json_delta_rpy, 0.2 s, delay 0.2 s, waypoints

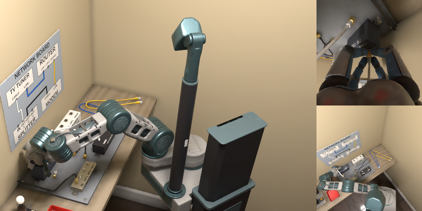R 301 580 117, 59 -6 -81, 64 65 42, 17, tips 0 -18 157, 19 0 157, 0 17 157, -18 0 157. Base. Camera -909 912 1312, 64 -47 -61, -55 -83 7

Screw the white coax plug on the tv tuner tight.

{"arm": {"position": {"x": 1.3, "y": -1.8, "z": 4.2}, "rotation": {"roll": -0.2, "pitch": 0.1, "yaw": 32.5}, "grip": 0.15, "thumb": {"thumb_x": 0.0, "thumb_y": -2.5, "thumb_z": 0.0}, "index": {"index_x": 3.5, "index_y": 0.0, "index_z": -0.1}, "middle": {"middle_x": 0.0, "middle_y": 4.7, "middle_z": -0.1}, "ring": {"ring_x": -2.7, "ring_y": 0.0, "ring_z": 0.0}}}
